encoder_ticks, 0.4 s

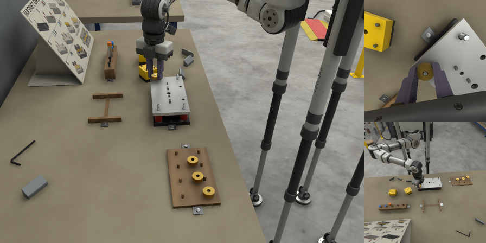R joints 56 98 -88 121 -82 88 7, 655 37 68, 0 0 -100, -85 53 0, 25. Torso joints 620. Base. Camera 688 1062 608, -10 -81 -58, -99 11 2
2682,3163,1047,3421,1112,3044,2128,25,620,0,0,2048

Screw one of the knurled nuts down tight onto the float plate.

2682,3190,1028,3421,1126,3015,2705,0,621,0,0,2048
